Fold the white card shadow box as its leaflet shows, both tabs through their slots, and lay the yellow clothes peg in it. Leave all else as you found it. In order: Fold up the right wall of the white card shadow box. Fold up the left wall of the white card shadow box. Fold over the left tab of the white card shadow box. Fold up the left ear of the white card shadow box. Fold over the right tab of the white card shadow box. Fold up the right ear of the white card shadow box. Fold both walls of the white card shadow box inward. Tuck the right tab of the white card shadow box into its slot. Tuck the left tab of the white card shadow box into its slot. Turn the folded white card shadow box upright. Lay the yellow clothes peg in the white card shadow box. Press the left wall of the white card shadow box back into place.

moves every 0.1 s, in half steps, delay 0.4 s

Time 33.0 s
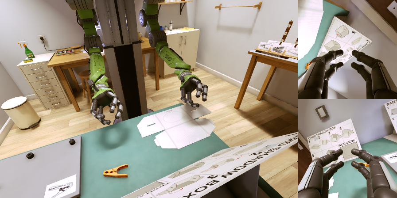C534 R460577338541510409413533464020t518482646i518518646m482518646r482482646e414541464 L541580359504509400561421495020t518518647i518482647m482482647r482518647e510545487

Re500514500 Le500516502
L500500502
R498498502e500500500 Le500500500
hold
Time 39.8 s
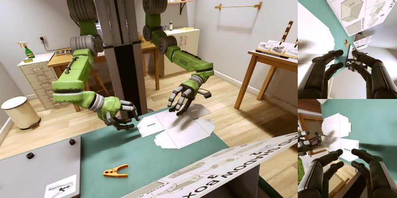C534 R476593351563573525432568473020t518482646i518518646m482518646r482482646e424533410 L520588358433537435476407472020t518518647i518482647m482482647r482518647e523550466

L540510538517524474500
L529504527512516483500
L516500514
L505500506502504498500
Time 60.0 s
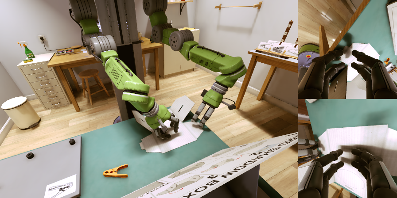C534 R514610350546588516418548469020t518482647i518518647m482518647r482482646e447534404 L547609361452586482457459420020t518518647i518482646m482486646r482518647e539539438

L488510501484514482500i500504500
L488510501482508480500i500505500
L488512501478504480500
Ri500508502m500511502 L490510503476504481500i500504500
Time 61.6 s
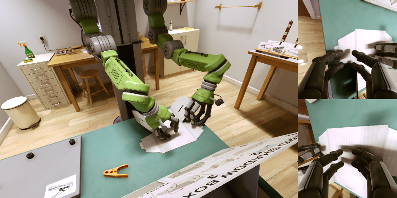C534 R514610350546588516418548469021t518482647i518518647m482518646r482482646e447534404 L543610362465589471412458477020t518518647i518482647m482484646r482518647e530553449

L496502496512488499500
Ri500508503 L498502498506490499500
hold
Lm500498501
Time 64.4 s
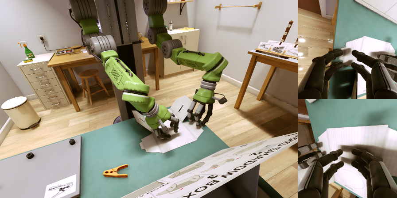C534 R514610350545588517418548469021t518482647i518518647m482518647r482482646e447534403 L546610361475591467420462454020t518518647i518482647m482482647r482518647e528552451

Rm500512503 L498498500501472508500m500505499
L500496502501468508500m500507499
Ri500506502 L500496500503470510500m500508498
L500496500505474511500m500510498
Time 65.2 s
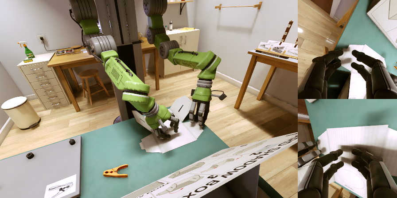C534 R514610350545588517418548469021t518482647i518518647m482518647r482482646e447534403 L547608361484591461443459429020t518518647i518482647m482476648r482518647e525554455

Lm500515495
Rm500512502 Lm500516495
L494500497500500504500m500516495
L495498494504502516500m500517495
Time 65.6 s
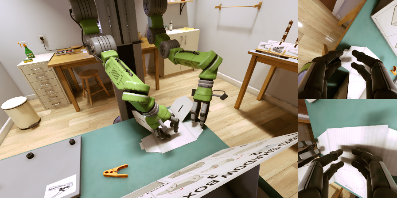C534 R514610350545588517418548469021t518482647i518519647m482518647r482482646e447534403 L547608361483591462449459424020t518518647i518482647m482476648r482518647e525553455

Ri500505502 L497498492509506527500
Rm500510503 L499498492514506535500m500517494
Ri500504501 L501500492516502536500m500517494
Rm500509503 L499502490518500536500m500517494
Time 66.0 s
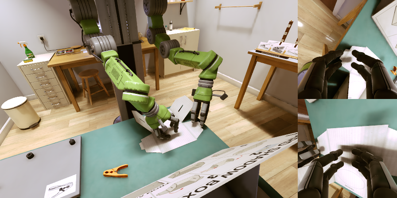C534 R514610350545588516418548469021t518482647i518519647m482519647r482482646e447534403 L547608361483591463450459424020t518518647i518482647m482478647r482518647e525553454

Ri500503501 L497502490518500532500
Rm500508503 L495500493510500521500
hold
Ri500502501m500507503 Lm500503500
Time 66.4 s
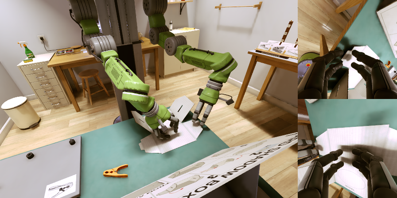C534 R513610350545588516418548469022t518482647i518519647m482520646r482482646e447534403 L548608361462588472456456422020t518518647i518482647m482481646r482518647e534546445

L498498502m500491504
Lm500488504
Rm500508504
Lm500495501
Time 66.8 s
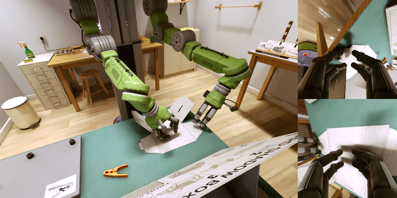C534 R513610350545588516418548469021t518482647i518519647m482519646r482482646e447534403 L547609359449583480462457418020t518518647i518482647m482494642r482518647e541539437

hold
hold
L498498502495510491500
L496498502490518479500
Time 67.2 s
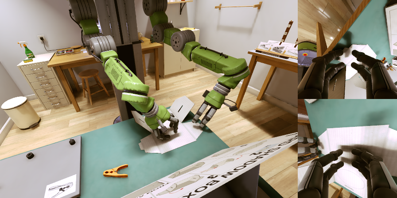C534 R513610350545588516418548469021t518482647i518518647m482519646r482482646e447534403 L547608359449583479462456418020t518518647i518482647m482485646r482518647e540540437

L494500503487522473500
L494500503487522473500
Rm500509503 L496500504487524473500
Re500506502 L496502504485522474500e472532523
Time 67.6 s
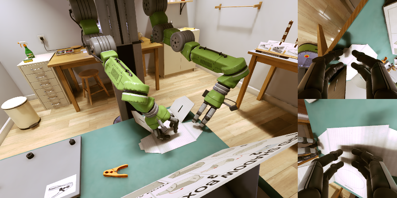C534 R513610350545588517418548469021t518482647i518518647m482518647r482482646e447534403 L547608360452585479457456421020t518518647i518482647m482483646r482518647e540540438

L496504504485516478500
Ri500502501 L496506504484510484500
L496506504484508486500
Rm500509502 L496506504485508488500
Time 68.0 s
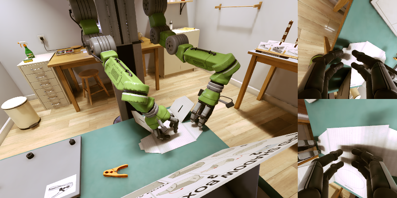C534 R513610350545588517418548469021t518482647i518518647m482518647r482482646e447534403 L547608360466591477436460434020t518518647i518482647m482483646r482518647e534545442

L496504500489502493500
L494504499496494496500
L494500499498488498500
L494500499500486500500
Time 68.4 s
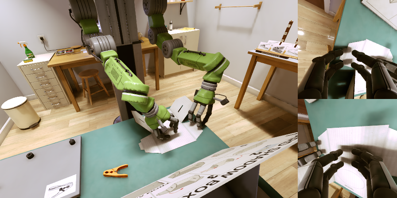C534 R513610350545588517418548469021t518482647i518518647m482518647r482482646e447534403 L546610361476592469426462444020t518518647i518482647m482483646r482518647e529551449

L498500498503482506500
L500498500507480509500m500501500
L502498500512480517500m500503500
L504496498515482522500
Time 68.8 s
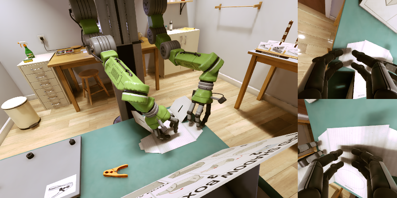C534 R513610350545588516418548469020t518482647i518518647m482518646r482482646e447534403 L545610360480591465428462442020t518518647i518482647m482481646r482518647e526554452

Ri500503501 L506498497519486526500m500505499
Rm500508503 L504498498521492530500m500507499
L504498496522496534500m500507498
L502498496522496532500m500508498
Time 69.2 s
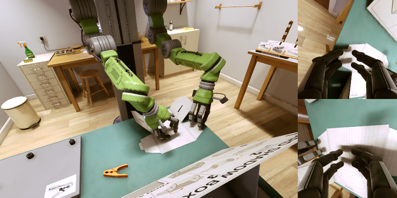C534 R513610350545588516418548469020t518482647i518518647m482518646r482482646e447534403 L546609360477592468439460431020t518518647i518482647m482478648r482518647e527552451

L498498498514498521500m500508498
L496498500m500509498
Rm500508504 Lm500509498
Lm500509498
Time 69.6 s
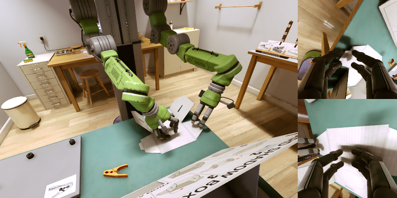C534 R513610350545588516418548469020t518482647i518518647m482518646r482482646e447534403 L547609359459589480452460422020t518518647i518482647m482478648r482518647e535544441

hold
hold
L492500497502514504500m500509497
Ri500504501e500508500 L489502495503528506500e517480458
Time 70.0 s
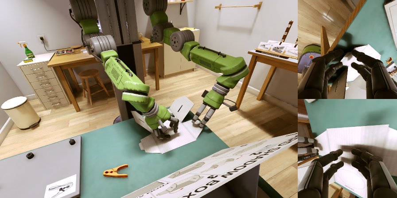C534 R513610350545588517418548469020t518482647i518518647m482518647r482482646e447534403 L547609360454587483454460421020t518518647i518482647m482480647r482518647e539539436

Rm500509503e502508500 L487500495502530504500e514486460
L490500499500524502500e507486471
Re500508502 L490500499500520500500e505484475
L490500499500520500500
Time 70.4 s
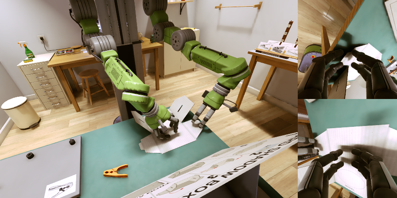C534 R513610350545588517418548469020t518482647i518518647m482518647r482482646e447534403 L547609359452587487449461424020t518518647i518482647m482482647r482518647e540538435

L488500499496524496500m500506499
L486502502489524493500
L486504504485518488500
L489506505480510486500m500506499
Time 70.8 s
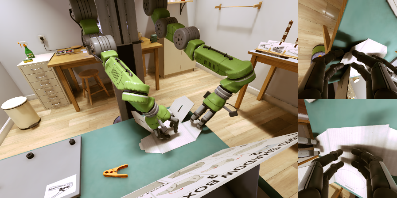C534 R513610350545588517418548469020t518482647i518518647m482518647r482482646e447534403 L546609359450587497436461434020t518518647i518482647m482483646r482518647e542535428

L489506505478504486500
L489506505478502484500
Rm500510502 L489508505476500485500i500502499
L489508505475502489500
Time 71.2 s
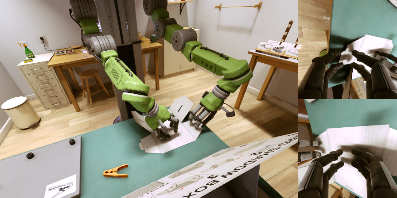C534 R513610350545588517418548469020t518482647i518518647m482518647r482482646e447533403 L545609359456590497424461447021t518518647i518481647m482483646r482518647e539537428

L489504505477508495500i500504499m500505499
L490500503482516500500i500504499
Rm500509503 L490500503484522502500i500505498
Ri500503501 L490500503484526502500i500506498
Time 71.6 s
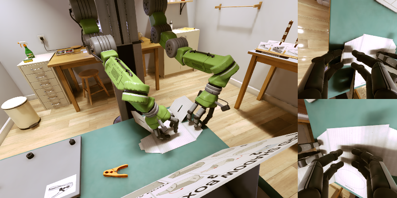C534 R513610350545588517418548469021t518482647i518518647m482518647r482482646e447533403 L544610360467593482419462455022t518518647i518479647m482483646r482518647e533548440

L488498503486530502500
L488500501492530501500i500506498
L488500499504528502500
L487502495516522502500i500510498
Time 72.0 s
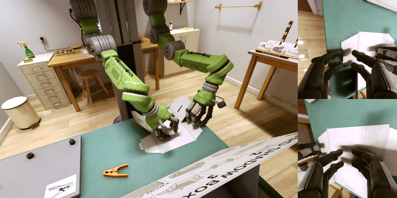C534 R513610350545588516418548469021t518482647i518518646m482518646r482482646e447534403 L543610361466590475414459471022t518518647i518480647m482482647r482518647e531553446

L487502493527512503500i500511498
L487500491530498503500i500508499
L489502493522486500500m500509497
L489502495510478499500i500501500
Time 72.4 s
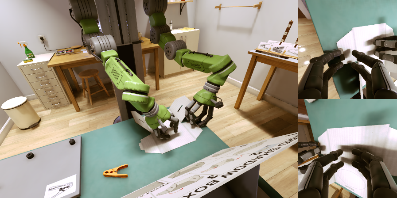C534 R513610350545588516418548469021t518482647i518519646m482519646r482482646e447534403 L543609361461590480410459489024t518518647i518478647m482481648r482518647e532552444

Ri500503502 L490504497502480500500i500498501m500513496
L490504499500488500500i500496501m500514496
Rm500508504 L490504499i500494502m500516495
L490504499498498502500i500493502m500517495
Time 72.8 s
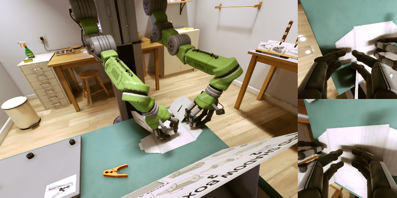C534 R513610350545588517418548469021t518482647i518518646m482518646r482482646e447534403 L542610360462592495410462479013t518518647i518489645m482477648r482518647e534543434

L490498499494496501500i500492502m500519494
Ri500503501 L492490501490494501500i500492502m500520494
L494482501492492501500i500493502m500521493
Rm500509503 L496478502i500494502m500523493
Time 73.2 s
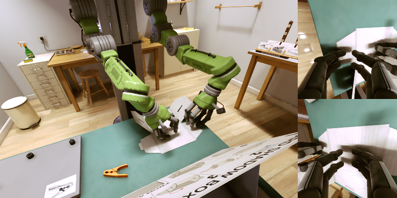C534 R513610350545588516418548469020t518482647i518518647m482518647r482482646e447534403 L541609360464593492411463473014t518518647i518488645m482475648r482518647e533544435

L506484503498494502500m500522492
L517490506500492504500m500521492
L527498507502494504500i500499500m500506498
L529502507504498504500i500503499m500490504
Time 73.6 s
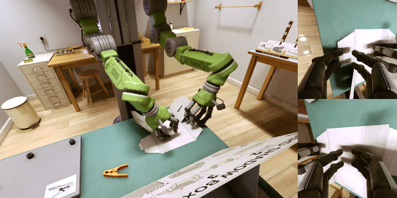C534 R513610350545588517418548469020t518482647i518518647m482518647r482482646e447533403 L542607360465593486412463471021t518518647i518481647m482477648r482518647e532547439

L519504504504500502500m500486506
Ri500504501m500510503 Lm500489504
Lm500494502
hold
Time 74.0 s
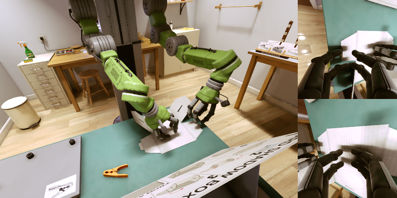C534 R513610350545588517418548469020t518482647i518517647m482517647r482482646e447534403 L545605361464592485413461468023t518518647i518479647m482496641r482518647e533546440

L498502500
Ri500505501m500511502 L496512502
L494522503500498500500
L492522503
L492516499
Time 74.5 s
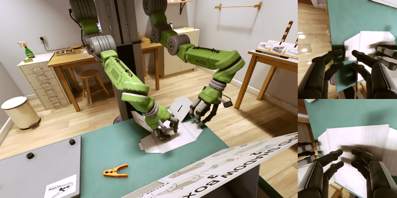C534 R513610350545588517418548469020t518482647i518517647m482517647r482482646e447534403 L547606361464592487414461467021t518518647i518481647m482483647r482518647e535545439

L490510497
Rm500510503 L490506497
L488502497
L487500495
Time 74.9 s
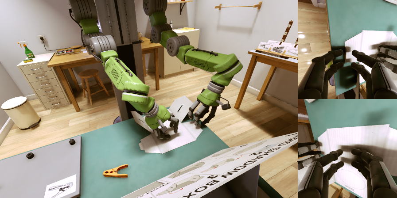C534 R513610350545588517418548469020t518482647i518518646m482518646r482482646e447534403 L546609362464592486414461467021t518518647i518481647m482483647r482518647e534546439

L487502495
L488502497
Rm500510504 L490500497500500502500i500502500
L494498499499500506500i500503500
